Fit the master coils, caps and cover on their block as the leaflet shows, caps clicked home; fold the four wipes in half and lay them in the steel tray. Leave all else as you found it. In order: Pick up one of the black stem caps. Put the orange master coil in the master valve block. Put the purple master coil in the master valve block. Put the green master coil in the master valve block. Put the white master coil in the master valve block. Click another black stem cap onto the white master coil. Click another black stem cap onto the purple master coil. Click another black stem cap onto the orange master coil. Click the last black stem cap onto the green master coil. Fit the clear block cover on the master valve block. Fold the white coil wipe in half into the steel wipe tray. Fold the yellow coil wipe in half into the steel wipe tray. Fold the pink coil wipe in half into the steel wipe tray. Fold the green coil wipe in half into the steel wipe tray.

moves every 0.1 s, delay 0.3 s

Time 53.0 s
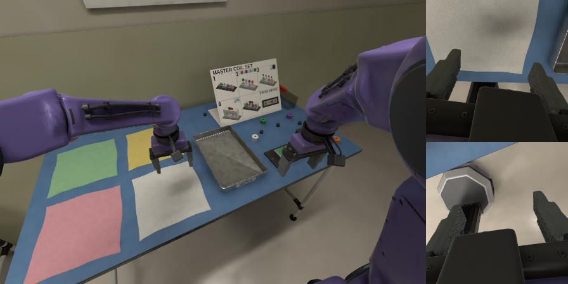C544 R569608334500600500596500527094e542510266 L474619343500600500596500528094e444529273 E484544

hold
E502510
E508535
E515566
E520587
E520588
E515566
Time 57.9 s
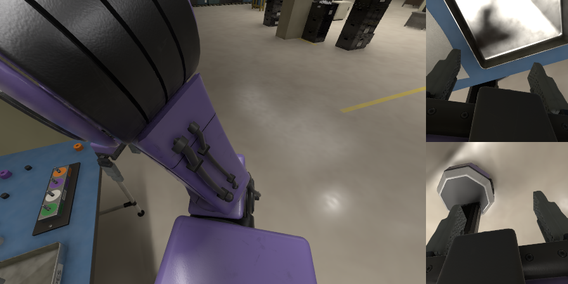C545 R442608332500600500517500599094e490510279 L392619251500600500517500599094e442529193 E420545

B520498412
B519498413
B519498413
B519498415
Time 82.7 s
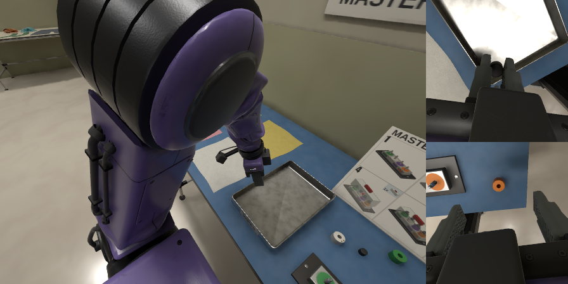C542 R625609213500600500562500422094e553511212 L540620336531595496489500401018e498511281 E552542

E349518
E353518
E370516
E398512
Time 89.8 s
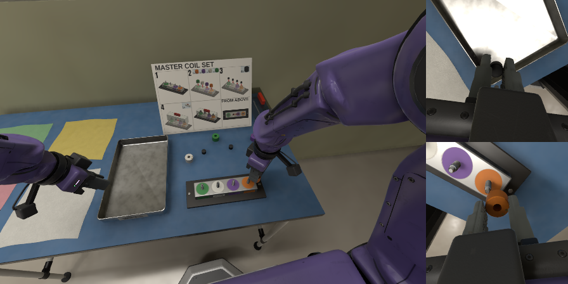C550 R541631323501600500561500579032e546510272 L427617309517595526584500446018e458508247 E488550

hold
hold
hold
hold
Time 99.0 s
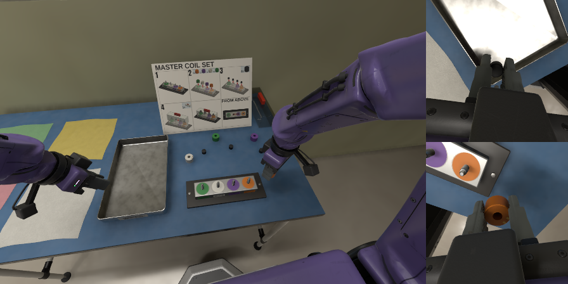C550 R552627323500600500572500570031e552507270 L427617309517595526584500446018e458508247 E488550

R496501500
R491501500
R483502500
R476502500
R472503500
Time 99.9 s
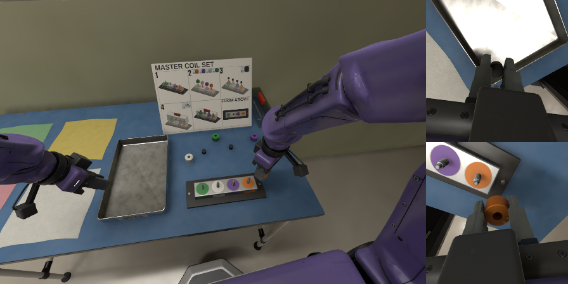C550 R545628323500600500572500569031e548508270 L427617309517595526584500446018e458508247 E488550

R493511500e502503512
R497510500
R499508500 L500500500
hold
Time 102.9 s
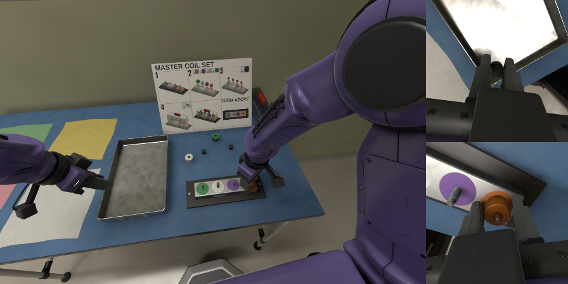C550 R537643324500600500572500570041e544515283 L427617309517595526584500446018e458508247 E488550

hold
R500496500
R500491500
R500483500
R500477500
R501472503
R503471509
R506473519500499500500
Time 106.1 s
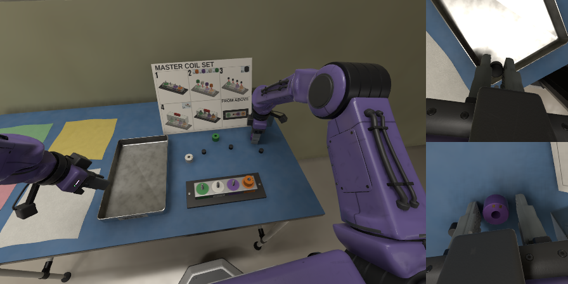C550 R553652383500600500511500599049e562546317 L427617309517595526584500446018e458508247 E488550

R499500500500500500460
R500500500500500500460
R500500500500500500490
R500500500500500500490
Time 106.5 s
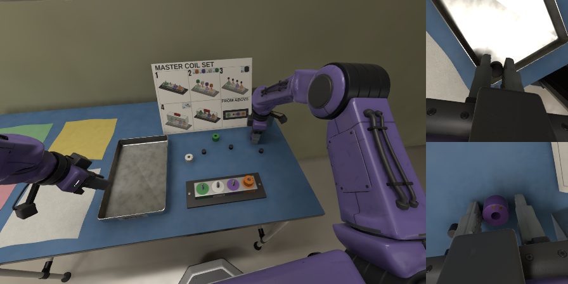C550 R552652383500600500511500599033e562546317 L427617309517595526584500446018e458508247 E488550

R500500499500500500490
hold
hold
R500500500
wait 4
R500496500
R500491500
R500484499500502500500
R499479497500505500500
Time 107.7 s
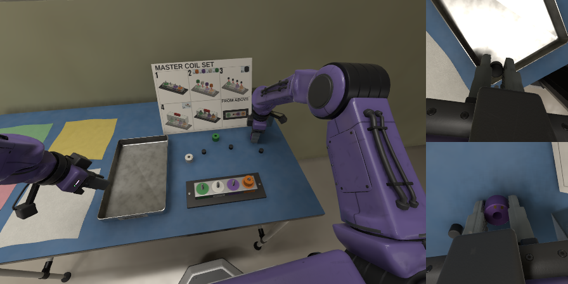C550 R552652383500600500511500599031e562546317 L427617309517595526584500446018e458508247 E488550

R497478494500511500500
R496480491499516500500
R495482490499520500500
R495483489499521500500
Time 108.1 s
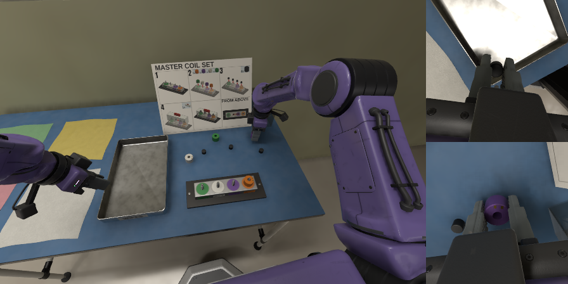C550 R552648382500600500513500599031e562543315 L427617309517595526584500446018e458508247 E488550

R495484489500522500500
R495484488500522500500
R495484488500522500500e486485487
R495484488499521500500
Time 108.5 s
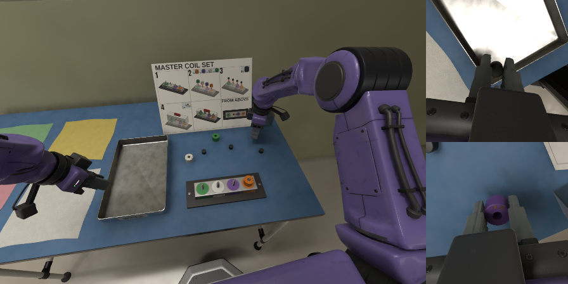C550 R551642379500600500533500594031e560538312 L427617309517595526584500446018e458508247 E488550

R495485488499521500500
R494485488500522500500
R494487487500522500500
R494488487500522500500
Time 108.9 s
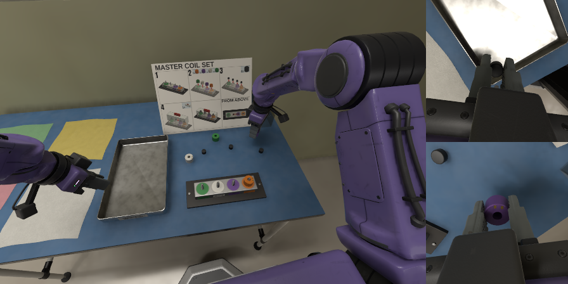C550 R549636375500600500556500583031e556532308 L427617309517595526584500446018e458508247 E488550

R493489486499521500500
R493490485499522500500
R492491484500522500500
R492492483500522500500
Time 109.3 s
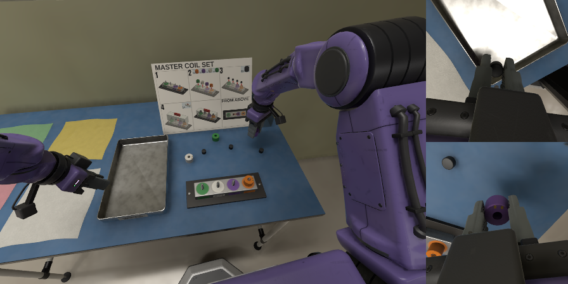C550 R547632371500600501575500566031e552528303 L427617309517595526584500446018e458508247 E488550

R491493481500521500500
R491494480499521500500
R490496479499522500500
R490497479500522500500
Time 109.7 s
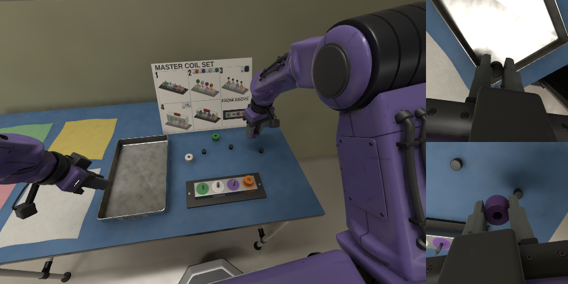C550 R545629366500600500589500545031e548524298 L427617309517595526584500446018e458508247 E488550

R490499478500522500500e493491485
R490499478500522500500e499490486
R490500478499521500500e502490487
R490500478500521501500e502491487
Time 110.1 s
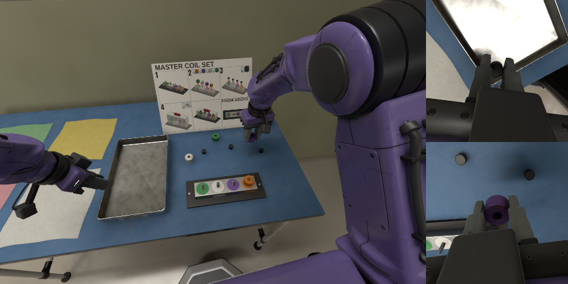C550 R542627359500600500598500522031e543521293 L427617309517595526584500446018e458508247 E488550

R490500477500521500500e501491487
R489499477500522500500e501491486
R489499477499522500500e501492487
R489500478499522500500e501492487
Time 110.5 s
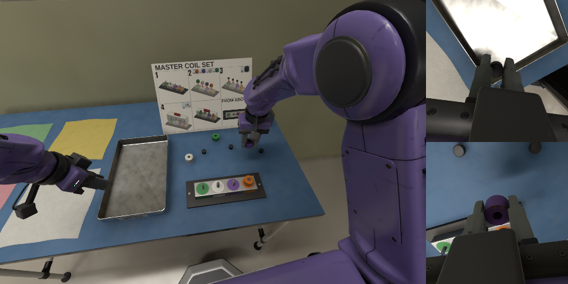C550 R538627352500600500600500497031e543518288 L427617309517595526584500446018e458508247 E488550

R489500478499522500500e502493487
R489500478500521500500e502493487
R490500477500521500500e502493486
R490500477500521501500e501493487
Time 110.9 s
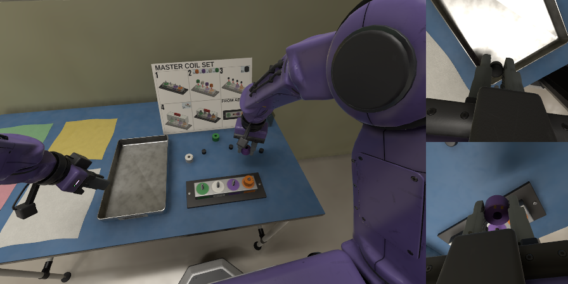C550 R535627345500600500596500471031e543515283 L427617309517595526584500446018e458508247 E488550

R490500477500522501500e501493487
R489500478500522500500e501494487
R489500478500522500500e501494487
R490500478499522500500e501495487
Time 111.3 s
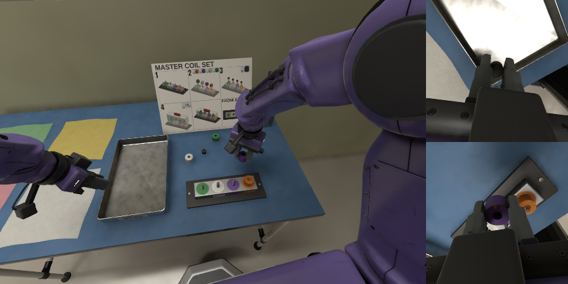C550 R531627337500600500586500449031e544513279 L427617309517595526584500446018e458508247 E488550

R490499478500522500500e501495487
R490500478499521500500e502496489
R491503481500520500500e502497493
R492506485500517500500e503499498
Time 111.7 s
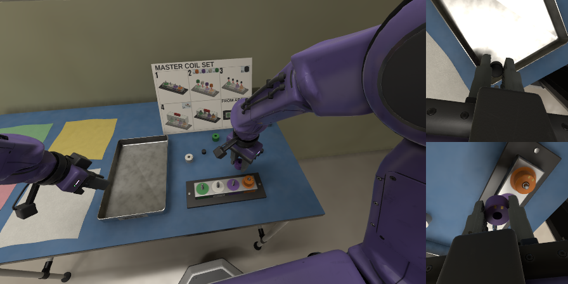C550 R528627330500600500570500428031e544511274 L427617309517595526584500446018e458508247 E488550

R495511490500514500500e503501506
R497514494500510501500e504503511
R499514497500507501500e503503514
R500512499e503503512
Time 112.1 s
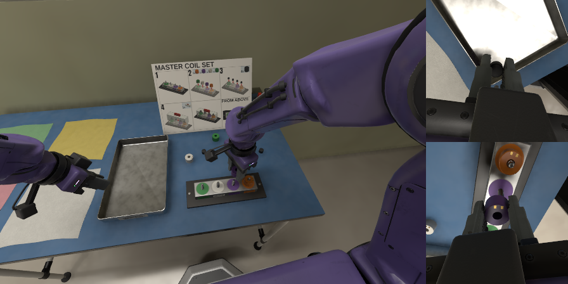C550 R525628323500600500551500414031e544510271 L427617309517595526584500446018e458508247 E488550

R500507500500502500500e502502508
hold
hold
hold
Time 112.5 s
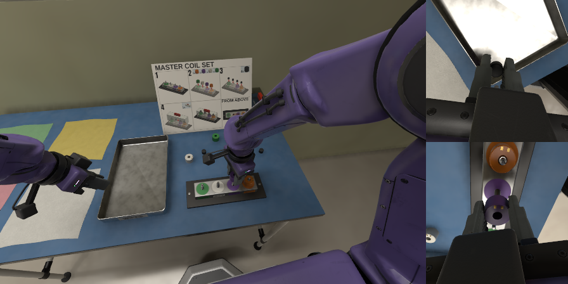C550 R524633322499600500543500410031e545511275 L427617309517595526584500446018e458508247 E488550

R500501499
R500502499
R500504499
R500506499
R500508499
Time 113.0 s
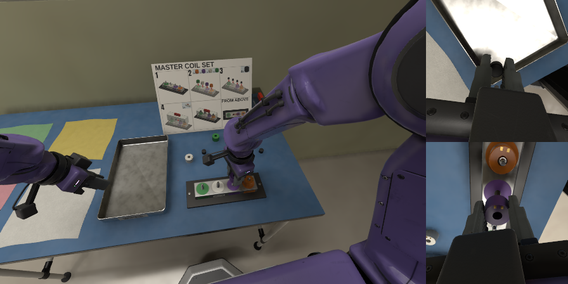C550 R524634322500600500542500409031e545511276 L427617309517595526584500446018e458508247 E488550

R501510500
R501511500
R500512500
R500513500
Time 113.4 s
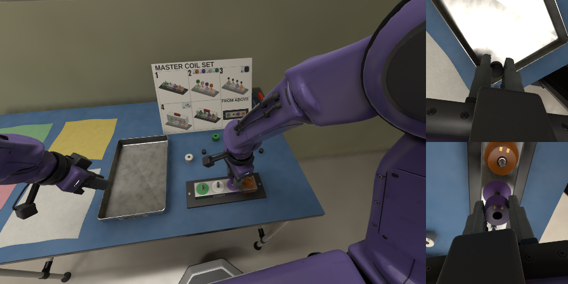C550 R524635321500600500542500409031e545512277 L427617309517595526584500446018e458508247 E488550

R500514500
R500512500
R500510500
hold
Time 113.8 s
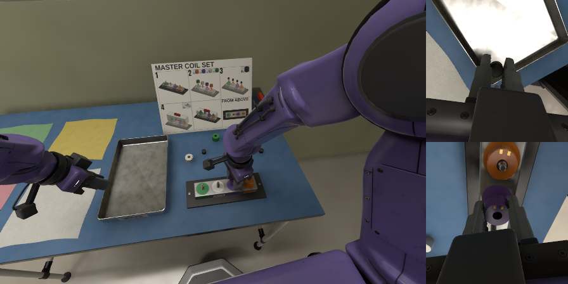C550 R524639321500600500542500409031e543514280 L427617309517595526584500446018e458508247 E488550

hold
hold
hold
R500500500500501500510
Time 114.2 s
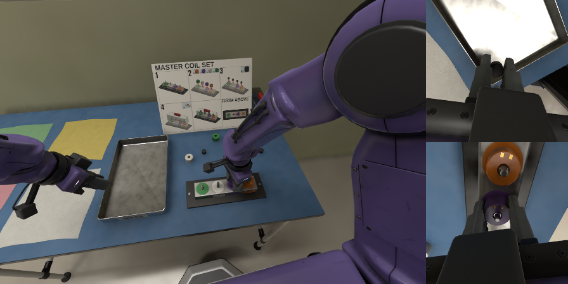C550 R524643321500600500542500409031e542516283 L427617309517595526584500446018e458508247 E488550

hold
hold
hold
hold
hold
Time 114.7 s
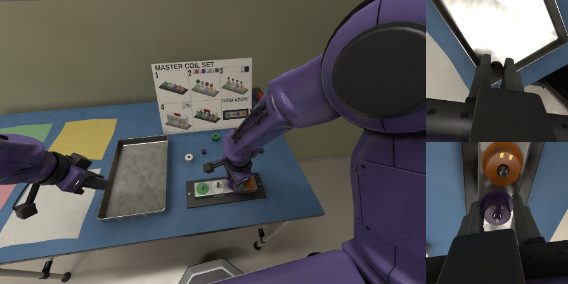C550 R524643322500600500541500409041e542516283 L427617309517595526584500446018e458508247 E488550

R500496499
R500491499
R500483500
R500476500
R499472505
R498471510
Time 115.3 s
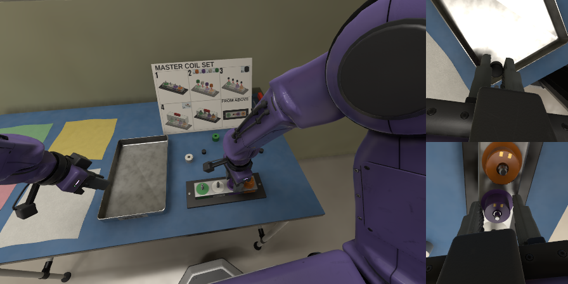C550 R524642321500600500541500409041e542515282 L427617309517595526584500446018e458508247 E488550

R496473520500499500500
R493477530500498500503
R490487541500495500500
R488497549500493500500
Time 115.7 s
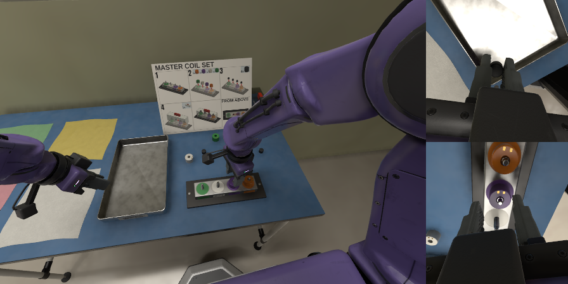C550 R523633323500600500541500409041e545512277 L427617309517595526584500446018e458508247 E488550

R487505555500491500500
R487508557500490500504
R487510559500490500500
R486510559501490500500
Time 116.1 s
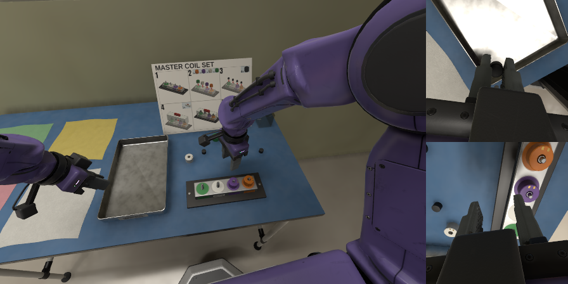C550 R520628337500600500546500411044e545513281 L427617309517595526584500446018e458508247 E488550

R486510559501490500500
R486510558501489500505
R486511557501489500500
R487513554501490500500
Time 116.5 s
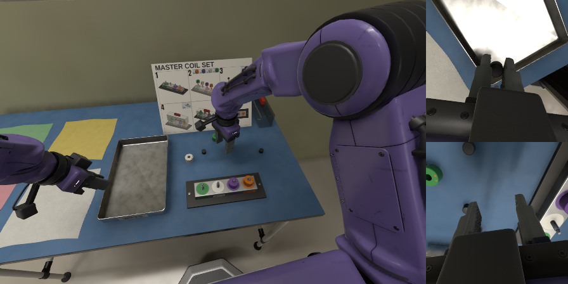C550 R515631356500600499556499417048e543523295 L427617309517595526584500446018e458508247 E488550

R489517546501492500500
R491523536501494501500
R494530522
R497535512501498501497
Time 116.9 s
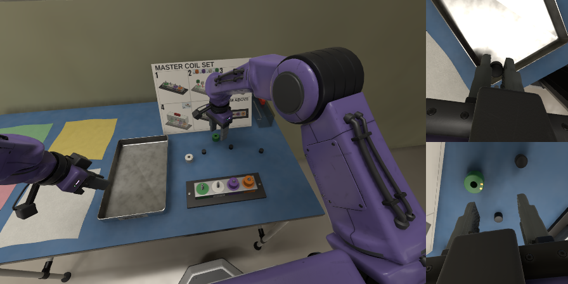C550 R511635375500600499566499425053e541537307 L427617309517595526584500446018e458508247 E488550

R499533504
R499528501501500500500
R499520500
R499514500
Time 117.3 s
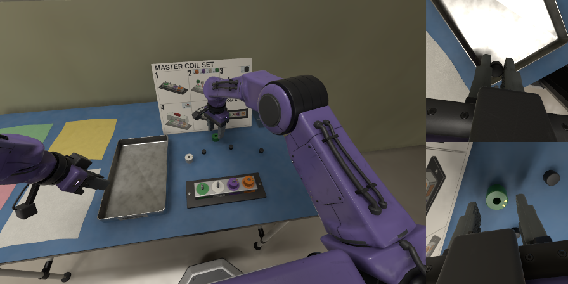C550 R509645382500600499569500428050e540551314 L427617309517595526584500446018e458508247 E488550

R500508500
hold
hold
hold
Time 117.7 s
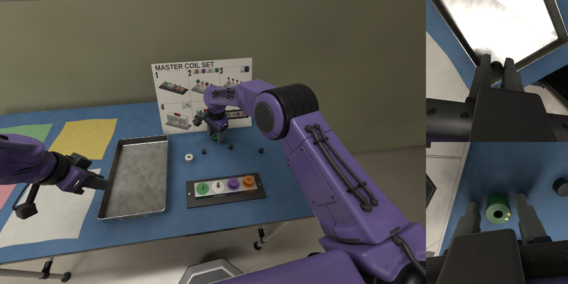C550 R509651382500600500569500427050e539556315 L427617309517595526584500446018e458508247 E488550

hold
R500500500500500500460
R500500500500500500460
R500500500500500500461
hold
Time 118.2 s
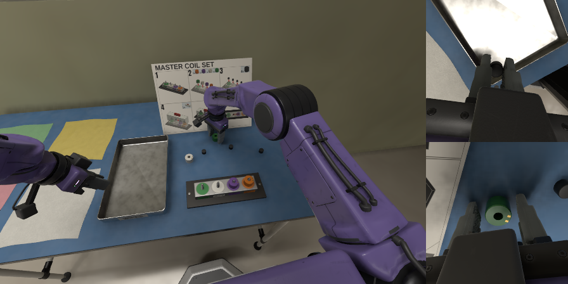C550 R509652382500600500569500427050e539556315 L427617309517595526584500446018e458508247 E488550

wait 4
R500496499
R500491499
R499482497500498500500
R499476495500495500500
R498471489500489500500e507475494
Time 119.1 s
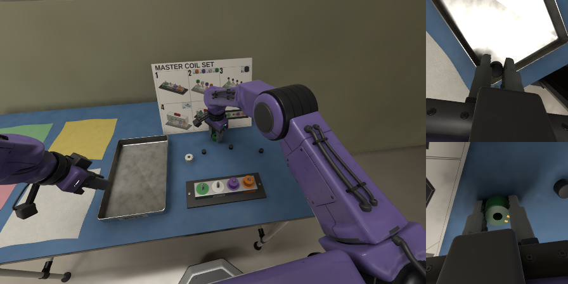C550 R509652382500600500569500427032e539556315 L427617309517595526584500446018e458508247 E488550

R497470484500483500500e508470490
R496470480500480500500
R496471478499478500500
R496473477499478500500
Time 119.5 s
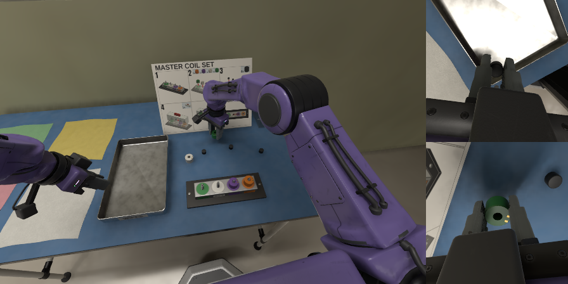C550 R509644380500600500574500433032e540550313 L427617309517595526584500446018e458508247 E488550

R496475476499478500500
R495478474500478500500
R495481471500478500500
R494485467500478499500
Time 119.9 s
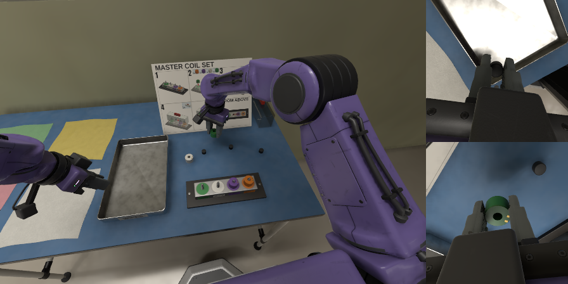C550 R507635373499600500588501453032e543540309 L427617309517595526584500446018e458508247 E488550

R493489464499478499500
R492493461499478500500
R492496459499478500500
R492498457500478500500
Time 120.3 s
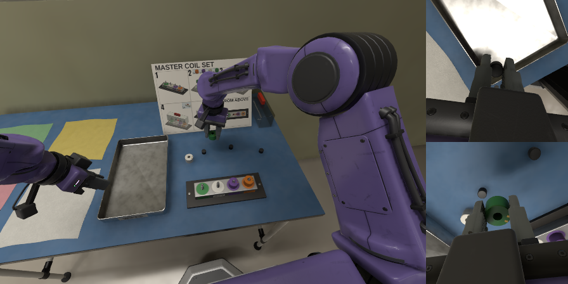C550 R505628363500600501597500477032e545531304 L427617309517595526584500446018e458508247 E488550

R492499456500479500500
R492500456500479500500
R492500457499478500500e508488487
R492500457499478500500e508489489
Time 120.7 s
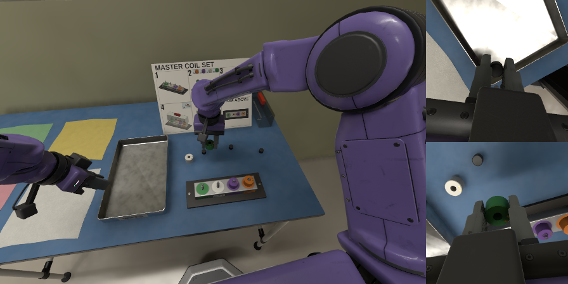C550 R503627350500600500600500502032e547524298 L427617309517595526584500446018e458508247 E488550

R492500457499478500500e507490489
R492500457500478500500e505490488
R492500458500479500500
R493502463500480500500
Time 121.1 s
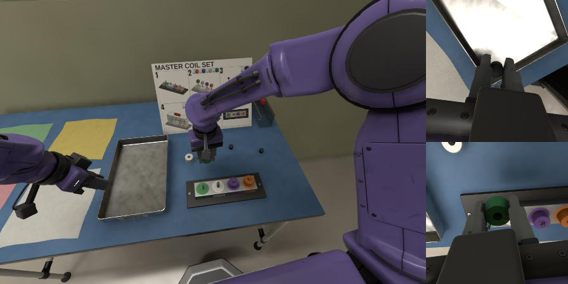C550 R500627335500600500596500527032e549519293 L427617309517595526584500446018e458509247 E488550

R495506470499483500500
R497511480499488500500
R498515489499492500500
R499515496
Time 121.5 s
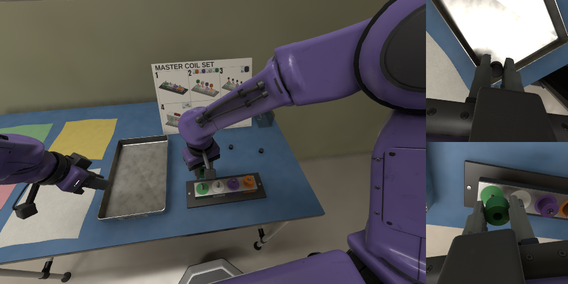C550 R498627322499600501587500550032e550516289 L427617309517595526584500446018e458508247 E488550

R500512499500497500500
R500507500
hold
R500501500
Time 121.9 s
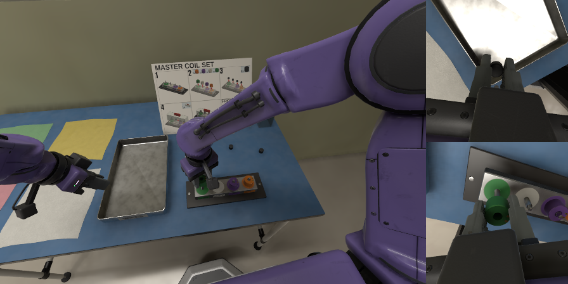C550 R497632318500600500582501558032e549517289 L427617309517595526584500446018e458508247 E488550

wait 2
R500501500
R500502499
R500504499
R500506499
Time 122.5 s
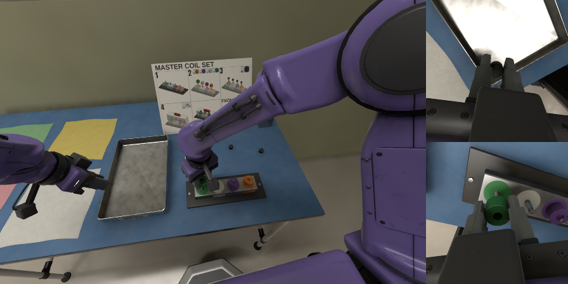C550 R497633318500600500581501558032e548518290 L427617309517595526584500446018e458508247 E488550

R500508500
R500509500
R500511500
R500512500
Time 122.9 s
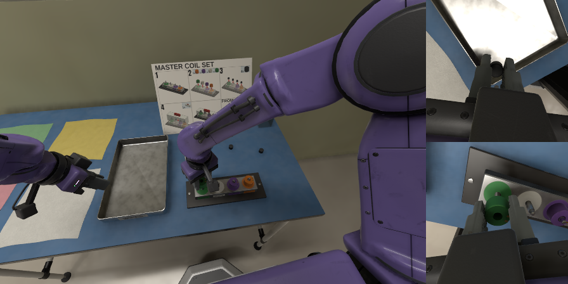C550 R497635318500600500581501558032e547518290 L427617309517595526584500446018e458508247 E488550

R500513500
R500514500
R500512500
R500509500
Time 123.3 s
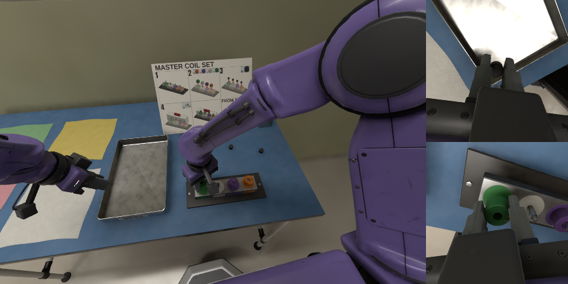C550 R497639318500600500581501558032e545520292 L427617309517595526584500446018e458508247 E488550

R500505500
hold
hold
hold
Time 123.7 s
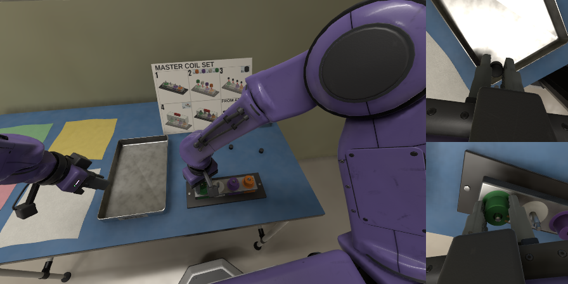C550 R497642318500600500581501558032e543522293 L427617309517595526584500446018e458508247 E488550

R500500500500500500510
hold
hold
hold
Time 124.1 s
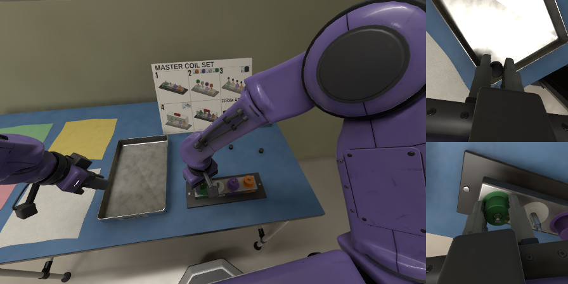C550 R497643318500600500581501558035e543522293 L427617309517595526584500446018e458508247 E488550

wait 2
R500496500
R500491500
R500483500
R500477500
R499472504
R497471508
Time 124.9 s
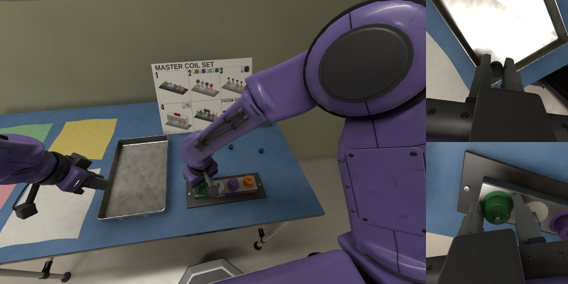C550 R497642318500600500581501558042e543521293 L427617309517595526584500446018e458508247 E488550

R492474518500501500500
R488479527500503500504
R485490536500509499500
R482500542500515499503e485519518
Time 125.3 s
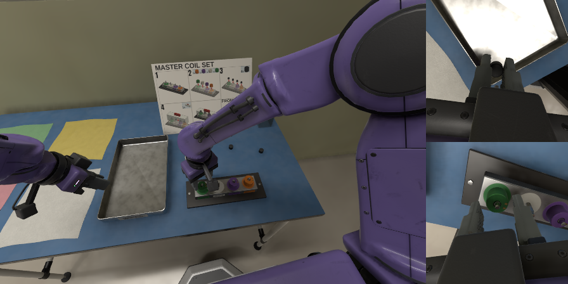C550 R497634319499600500581501558042e547518290 L427617309517595526584500446018e458508247 E488550

R480509546500519500500e479526522
R479514549500521500504
R480517549500521500500
R481519546501521500500
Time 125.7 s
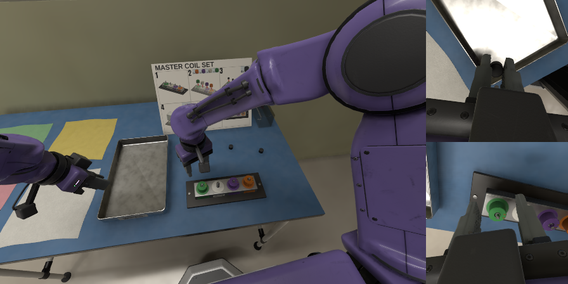C550 R492629329500600500586500552049e546521293 L427617309517595526584500446018e458508247 E488550

R484522538501517501500
R487526529501513501500
R492532518
R496535510501503500497e493526513
